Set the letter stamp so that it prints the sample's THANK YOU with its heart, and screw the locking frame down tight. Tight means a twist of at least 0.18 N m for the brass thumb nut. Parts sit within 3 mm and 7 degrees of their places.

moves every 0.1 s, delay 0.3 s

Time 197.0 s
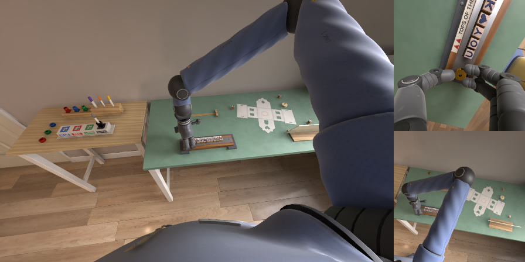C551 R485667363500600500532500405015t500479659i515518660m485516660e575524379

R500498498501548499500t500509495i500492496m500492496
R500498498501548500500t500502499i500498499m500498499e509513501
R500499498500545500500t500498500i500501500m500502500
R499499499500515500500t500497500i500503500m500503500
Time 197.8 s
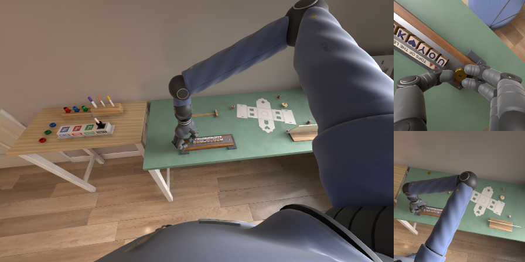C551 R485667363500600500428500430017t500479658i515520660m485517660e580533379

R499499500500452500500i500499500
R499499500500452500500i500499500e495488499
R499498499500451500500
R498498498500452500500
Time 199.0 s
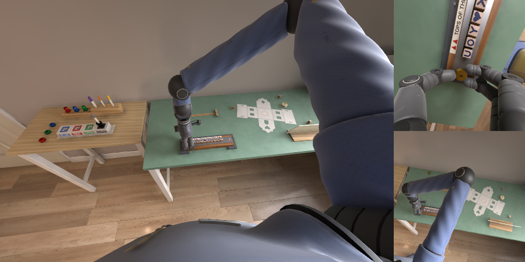C551 R485667363500600500520500402015t500481659i515520660m485518660e575524379

R500499498501548499500t500504499i500496499m500497499e505512501
R499499498500547500500t500499500i500501500m500501500
R499498499500528500500t500497500i500502500m500503500
R499499500500491500500t500498500i500502500m500502500
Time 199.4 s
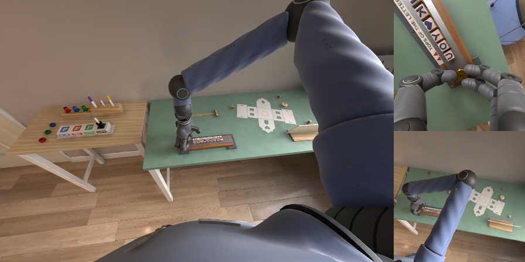C551 R486667363500600500448500414012t500483657i515519659m485516659e579530379

R498499500500464500500e497491500
R499499499500454500500
R499499499500451500500e495488499
R499499499500452500500
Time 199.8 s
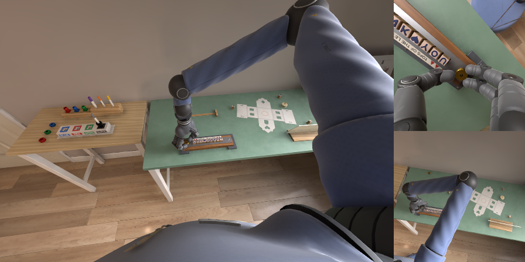C551 R485667363500600500435500424018t500480658i515521660m485519660e580532379

R499498499500452500500i500499500e495489499
R499498500500451501500
R499499499500451501500i500498500e495488498
R499499498500453500500t500501500i500499500
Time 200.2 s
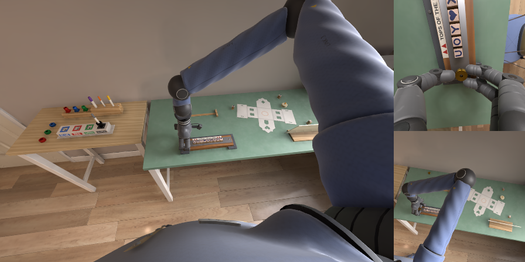C551 R485667363500600500503500400018t500480658i515522660m485519660e577527379

R498498499500481500500t500500501i500495500
R499499500500520500500
R501499500500543500500t500501500i500499500e509512501
R500499499500548500500t500507497i500496498m500494498
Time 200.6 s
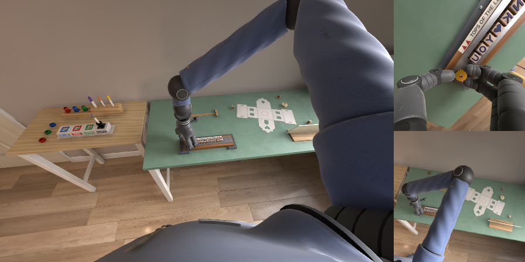C551 R485667363500600500565500424018t500480658i515520660m485519660e573521379

R499499499501549500500t500512493i500493495m500490495
R499499499500549499500t500514492i500490494m500488494e506514501
R500499498500548499500t500512493
R500498498500548499500t500506497i500495498m500494498e507512501
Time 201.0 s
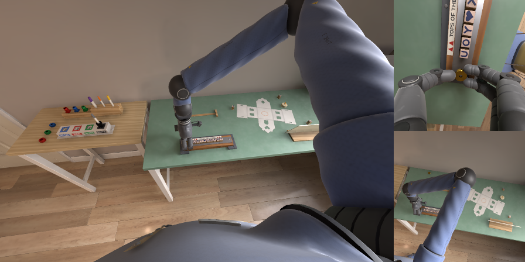C551 R485667363500600500509500400015t500481658i515518660m485519660e576525379

R500498498500547500500t500499500i500500501m500500501
R499498499501540500500t500498500i500502500m500502500
R499499499500507500500t500498500m500502500e502501500
R498499500500472500500
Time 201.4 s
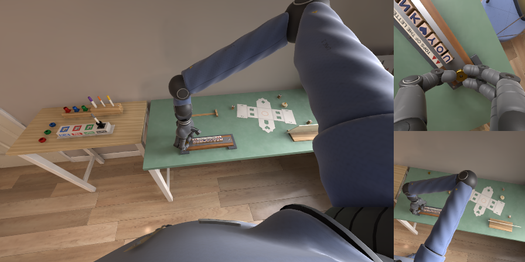C551 R486667363500600500439500420013t500483658i515517659m485518660e579531379

R498499500500456500500
R499499499500452500500e495489499
R499498499500451500500
R498498499500451500500m500499500
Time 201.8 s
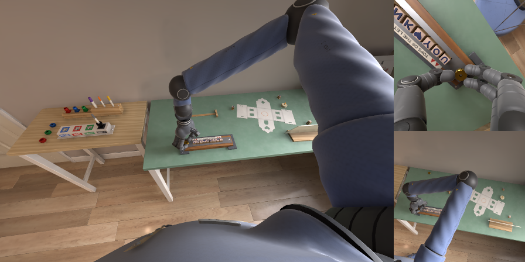C551 R485668363500600500444500417018t500480658i515519660m485520660e580532379

R499499499500452500500e494489499
R499499499500452500500
R498499499500452500500e493489498
R498499499500467500500t500500501i500496501
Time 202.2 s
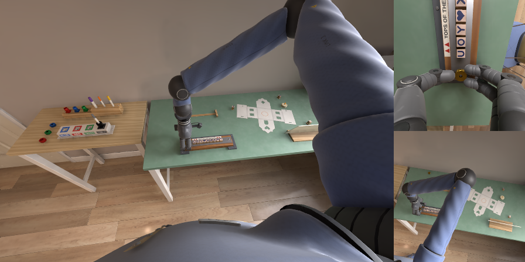C551 R485668363500600500515500401018t500480658i515519659m485520660e577527379

R500498499500505500500
R501498499500536500500i500499500e509509501
R501500499501548500500t500505498i500498498m500496499
R499499499501549500500t500510494i500494496m500492496
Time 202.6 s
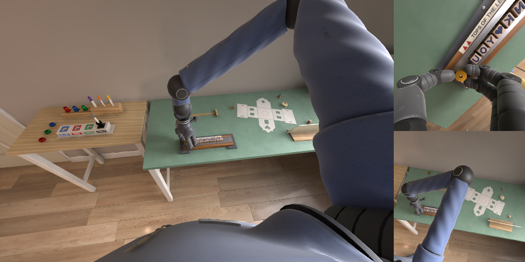C551 R485666363500600500563500422017t500479658i515518660m485520660e573521378

R499499499500548500500t500514492i500490495m500488494e508514501
R500499499500548500500i500490495
R499498499500549499500t500513494i500489495m500488495
R499498499500548499500e506512501
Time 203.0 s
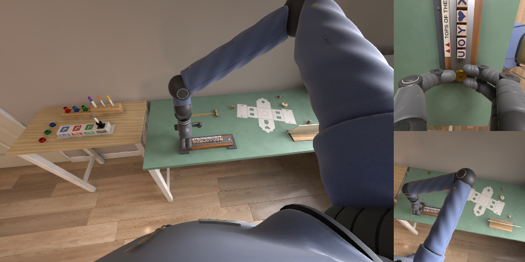C551 R485667363500600500498500400014t500482658i515516659m485519659e577526379

R499498499501543500500
R498499499501525500500t500512493m500488494
R498499500
hold
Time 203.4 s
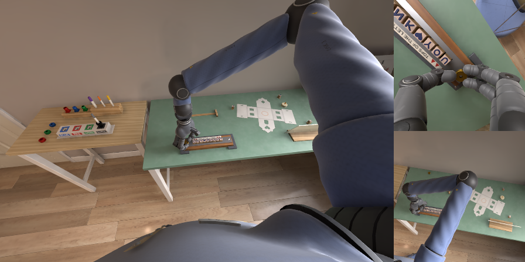C551 R486667363500600500432500427013t500483658i515516660m485519660e579531379

hold
R498499500500504500500t500509495i500492496m500491496
R498499499500505500500t500503499i500497499m500497499
R498499500500487500500t500499500i500501500m500501500e499496500
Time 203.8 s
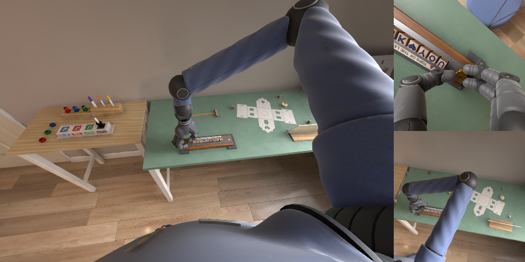C551 R486667363500600500422500438012t500483658i515516660m485518660e580533380

R498499500500465500500t500498500i500503500m500502500
R498499500501454500500t500498500m500503500e495489499
R498499499500451500500m500502500
R498498499500451500500t500500499e494487499
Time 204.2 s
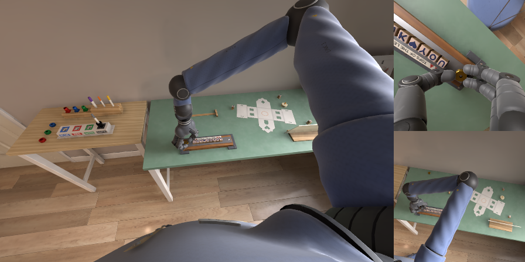C551 R486667363500600500430500429015t500481658i515517660m485519660e580533379

R498498499500452500500m500499500
R499499499500452500500
R499499499500452500500e496490499
R499499499500452500500
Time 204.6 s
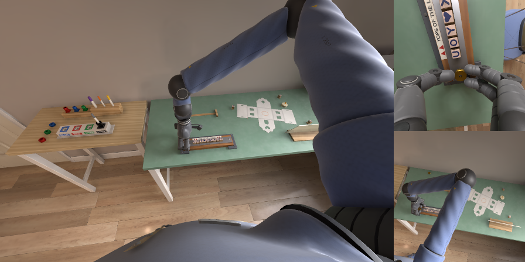C551 R485667363500600500496500400019t500479658i515519660m485521660e577527379

R498499498500467500500t500499501i500496500m500495500
R499499499500505500500e502501500
R500498499500536500500i500496501m500495500e509509501
R501499499500547500500t500502499i500499499m500499499
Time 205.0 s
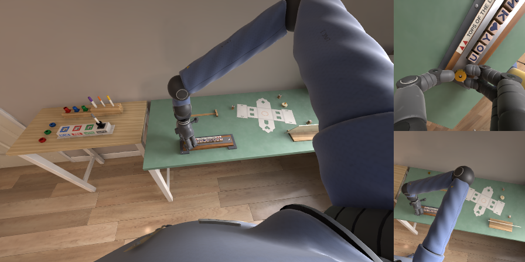C551 R485667363500600500562500421018t500479658i515519660m485520660e574522379

R500499500501549500500t500509496i500496497m500495496e508513501
R500499500501549500500t500514493i500492495m500491494
R499499499500548500500t500514493i500491495m500488494
R500498499500548499500t500509496i500493497m500492496e507513501
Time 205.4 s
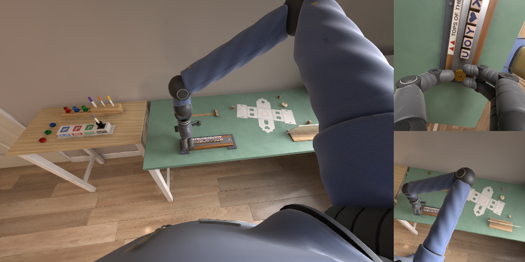C551 R485667363500600500516500401016t500479658i515516660m485518661e576525379

R499498498500547499500t500502499i500498499m500497499
R499499498500547500500t500498500i500501500m500501500e505511500
R499499499500522500500t500497500i500502500m500502500
R499499500500483500500
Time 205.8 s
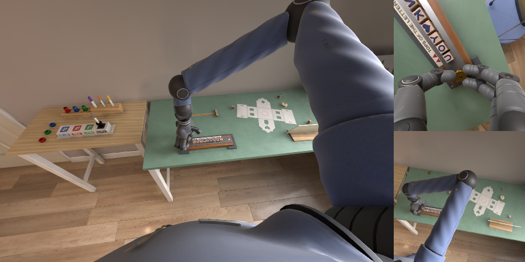C551 R486667363500600500446500416013t500482657i515516660m485518660e579530379

R498499500500460500500
R499499500500453500500e495490499
R499499499500452500500
R498498499500452500500t500501500i500500499e494488499
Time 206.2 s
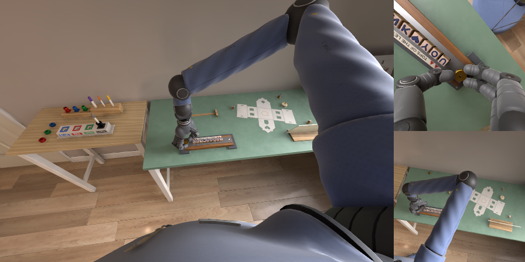C551 R486667363500600500438500421018t500478658i515518660m485520660e579532379

R498499499500452501500
R499498499500451501500e495489498
R499499499500452500500
R498499499500456500500t500500501i500498501m500497500
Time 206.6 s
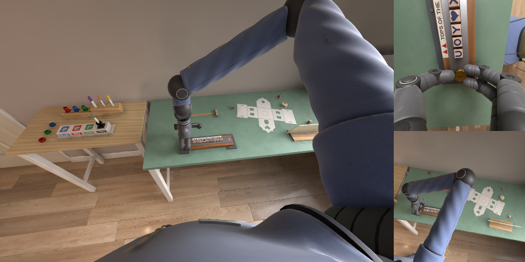C551 R485667363500600500507500400018t500479658i515518659m485520660e576526379

R499499498500489500500i500496501m500499500e500498500
R500499499500527500500t500502499i500500501
R500499500500545500500t500508496i500497497m500495497
R500499499500548500500t500513493i500493495m500490495e508513501
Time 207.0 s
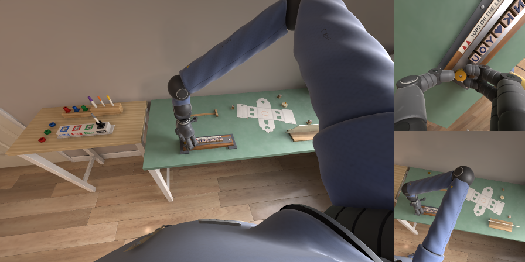C551 R485667363500600500565500424017t500479658i515518660m485519660e574522379

R501499498500549499500t500514493i500490494m500489494
R500498498500549499500t500511494
R500498499501548499500t500511495i500490495m500488495e507512501
R499498498501547500500t500505498i500496498m500495498
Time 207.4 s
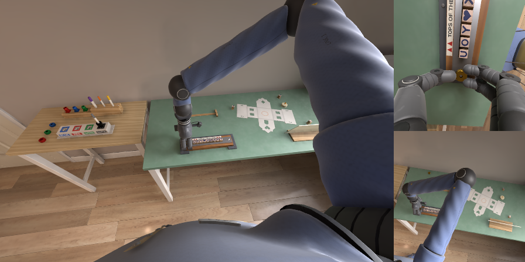C551 R485667363500600500505500400013t500482657i515517659m485518659e576526379

R499498498500547500500t500499500i500501500m500501500e506512500
R499498499500535500500t500498500i500502500m500502500
R498498499500499500500i500502500
R498499499500468500500e498494500
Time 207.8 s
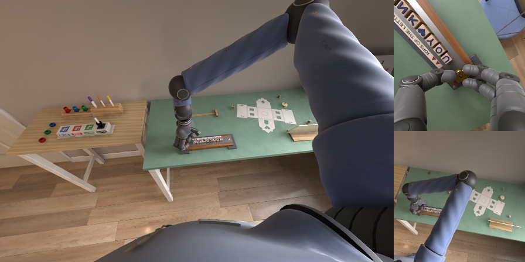C551 R486667363500600500437500422013t500482657i515516659m485518659e579531379

R498499500500455500500
R498499500500451500500t500501499e495489499
R499499499500451500500
R499498499500452500500e495490499
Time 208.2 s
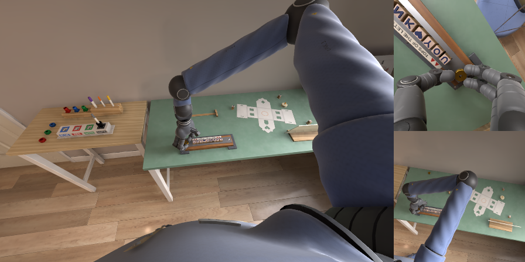C551 R485668363500600500447500416017t500480657i515519660m485520660e579532379

R499498499500452500500
R498499499500451500500e493488499
R498500498500452500500
R499499498500474500500t500499502i500496501m500501501
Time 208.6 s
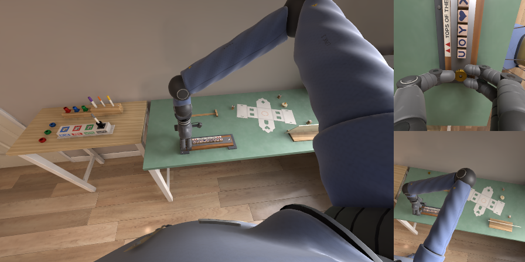C551 R485667363500600500518500402017t500480657i515519660m485520660e577527379

R500498499500513500500
R501499499500540500500i500495500e508510501
R500499499500548500500t500503499i500498499m500497499
R499499499500548499500t500509495i500495496m500493496
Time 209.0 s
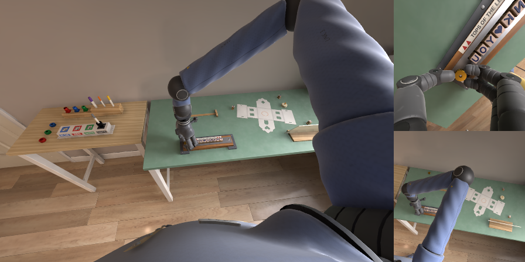C551 R485667363500600500561500421017t500479658i515518660m485520660e574522379

R500499499500549499500t500514492i500492494m500489494e507514501
R499498499501549500500t500513493i500491495m500489495
R499498498501548500500t500507496i500494497m500493497
R499498498500547499500t500500501i500499500m500499500e506512500
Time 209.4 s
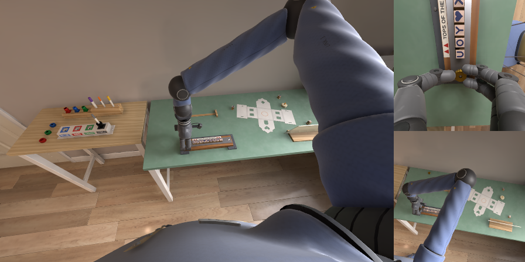C551 R485668363500600499494499400014t500481657i515515660m485519659e577528379

R499498499500544499500t500497500i500502500m500502500
R498498499500515500500t500497500i500502500m500503500
R498499500500478500500m500502500e497494500
R498499500500458500500
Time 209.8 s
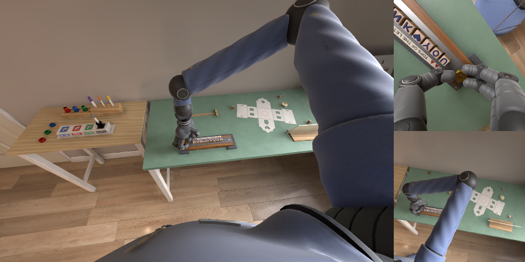C551 R486666362500600500429500429014t500481658i515515660m485519659e580531379

R498498500500452500500m500499500
R499499500500451500500e494489499
R499499500500452500500
R498499499500452500500m500499500e494488499
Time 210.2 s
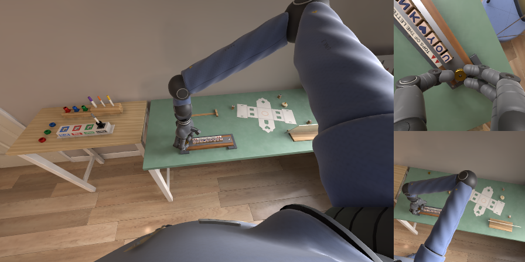C551 R485667363500600500456500410018t500479657i515517660m485521660e579530379

R499498499500452500500i500499499
R499498498500452500500
R498499498500461501500t500500501m500496501e496491499
R499499499500497500500i500500501
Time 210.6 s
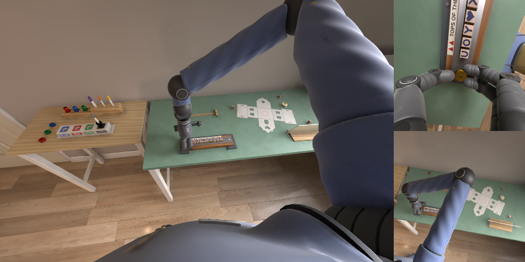C551 R485667363500600500529500404018t500479657i515518660m485520659e575525379

R500499499500532500500m500495500
R500499499500546500500t500504499i500498499m500498498
R500499500500548500500t500509496i500493496m500494496e509513501
R501499499500549499500t500514493i500489494m500490494
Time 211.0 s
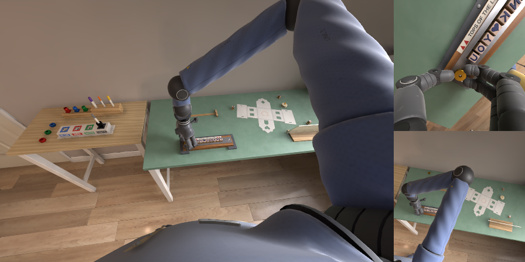C551 R485667363500600500553500415017t500478658i515517660m485518661e574522379

R500499499500549499500t500513493m500488494e507512501
R500499499501548500500t500513493i500489495m500487494
R500499499501547500500t500513493
R500499499500545500500i500488494e506511500
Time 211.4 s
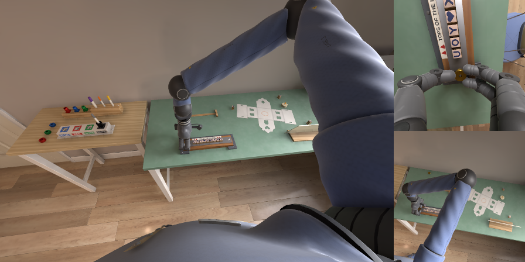C551 R485667363500600500482500402014t500481657i515516659m485518660e577528379

R499499499500529500500
R499499499500510500500
hold
Rt500512494i500489495
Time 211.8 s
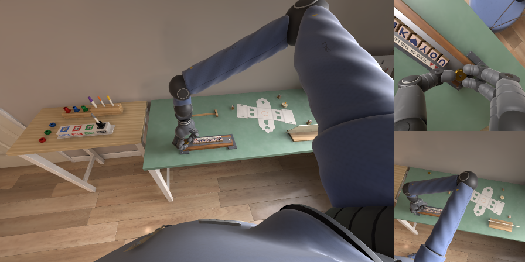C551 R486667363500600500425500434013t500482657i515517660m485517660e580532379

R499499499500500500500t500508496i500492497m500492496
R499499499500504499500t500503499i500497499m500497499
R499499499501506499500t500499500i500501500m500501500
R499499500501489500500t500498500i500502500m500502500
R499499500500467500500t500498500i500503500m500502500
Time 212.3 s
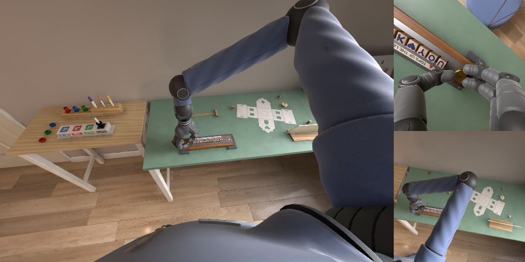C551 R486667363500600500422499437013t500481658i515516660m485517660e580533379

R499499499500456500500e496491499
R499499499500452500500
R498499499500451500500e497489500
R498499499500452500500
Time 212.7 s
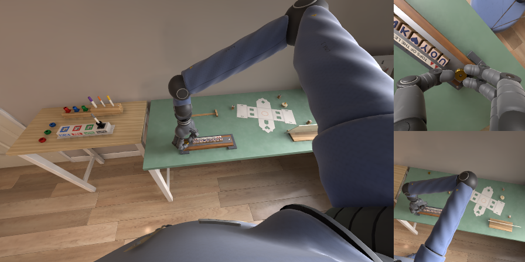C551 R486667363500600500435500424017t500479658i515519660m485519661e579532380

R499499499500452500500e495488499
R499499499500452500500
R498498499500452501500e496489498
R498499499500464500500t500502500i500495500m500499499
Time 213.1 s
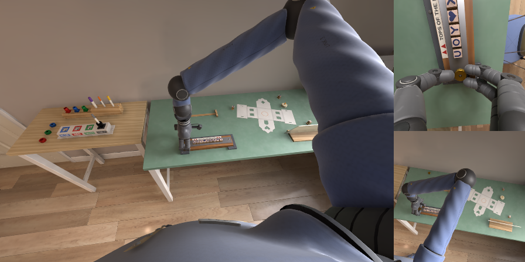C551 R485668363500600500503500400019t500479658i515520660m485520661e576528379

R499499499500501500500t500501500
R500499499500534500500t500501501i500495500e509510501
R501499499500547500500t500504499i500498499m500497499
R500499499500549500500t500509496i500496497m500493497e509513501
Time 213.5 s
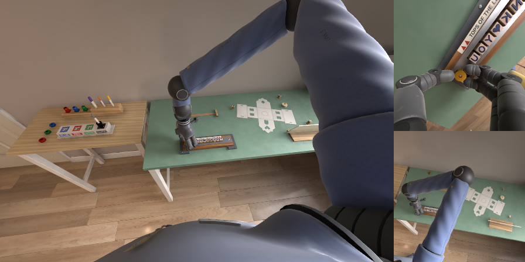C551 R485667363500600500564500424018t500479658i515519660m485519661e573522379

R500499499500549500500t500514492i500492494m500488494
R499498499500548499500t500514492i500491494m500488494
R499498498500548499500t500510495i500493496m500491496e505512501
R499498498501548500500t500502499i500498499m500497499
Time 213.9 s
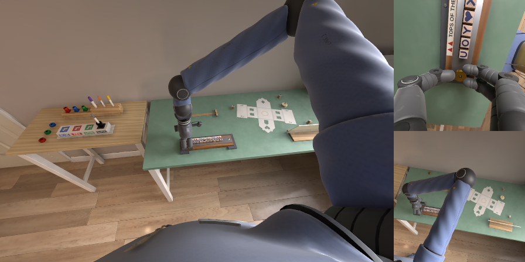C551 R485667363500600500508500400014t500481658i515515660m485519660e577526379

R499498498501547500500t500498500i500501500m500501500
R499498499500525500500t500497500i500503500m500502500
R499498500500488499500t500498500m500502500e498495500
R498498500500462499500
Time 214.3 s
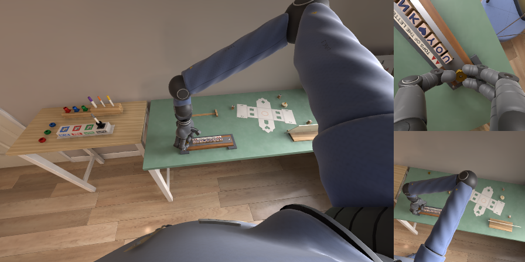C551 R486667363500600500439500421013t500482658i515515660m485518660e580532379

R498499499500453500500e495489499
R499499499500451500500
R499499500500452500500t500501500e495489499
R498499499499452500500m500499500
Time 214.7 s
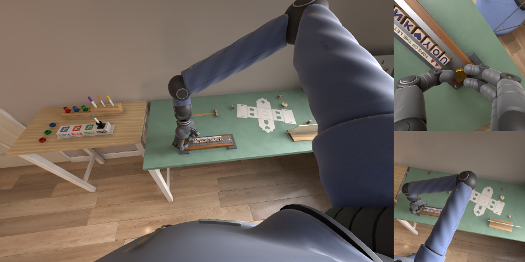C551 R485667363500600500443501418018t500479658i515518660m485521660e579531379

R498498499500452500500
R499499499500452500500e495489499
R499499498500454500500i500498500m500498500
R499499498500485500500i500496500m500499500
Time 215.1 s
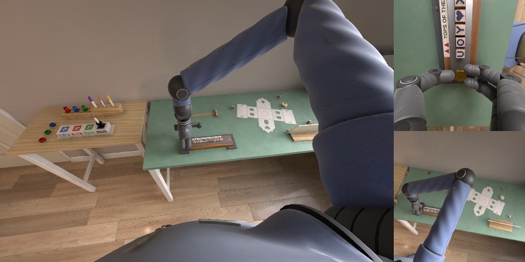C551 R485667363500600500514500401018t500479658i515518660m485521660e576526379

R500499499500524500500t500500501i500496500m500501500e507508501
R500499500500544500500t500502500i500499500m500499500
R500499499500548500500t500508496i500496497m500494497e508512501
R499499498500548500500t500513493i500493496m500489495
